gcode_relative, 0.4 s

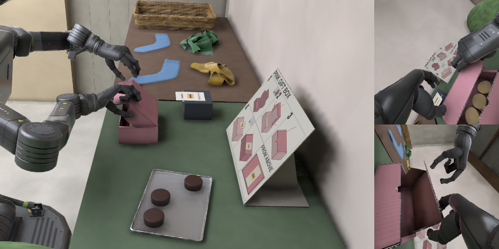R 536 -61 137, 87 -1 -50, 34 75 57, 49, tips 15 14 124, 24 79 125, 6 78 125, -10 40 66, -21 39 59. L 522 80 190, 54 -6 -84, -69 54 -48, 52, tips 15 -14 124, 24 -80 125, 6 -80 125, -10 -40 66, -22 -39 60. Base. Camera 517 -1250 760, 15 85 -50, 99 -14 6

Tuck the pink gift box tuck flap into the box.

T1 G91 G1 X0.8 Y-13.0 Z8.0 A1.4 B4.5 C-1.0 S52.9
T2 G91 G1 X-10.3 Y-46.7 Z-14.8 A-5.4 B15.1 C11.7 S51.7
